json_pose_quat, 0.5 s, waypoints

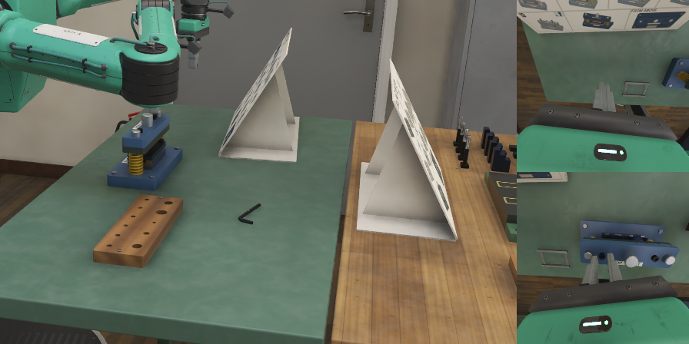R 411 -38 140, 0 0 -100, 7 -100 0, 18. L 481 264 181, 0 0 -100, -29 -96 0, 0. Base. Camera 589 -1694 582, 4 94 -34, 100 -2 5
{"right": {"position": [0.411, -0.038, 0.140], "rotation": [0.001, 0.999, 0.035, -0.002], "gripper": 0.018}, "left": {"position": [0.481, 0.264, 0.181], "rotation": [0.002, 0.989, -0.149, 0.001], "gripper": 0.000}, "base": [0.000, 0.000, 0.000]}

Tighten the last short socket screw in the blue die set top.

{"right": {"position": [0.411, -0.038, 0.132], "rotation": [0.000, 0.856, 0.517, -0.003]}, "left": {"position": [0.481, 0.264, 0.182], "rotation": [0.001, 0.989, -0.149, 0.000]}}
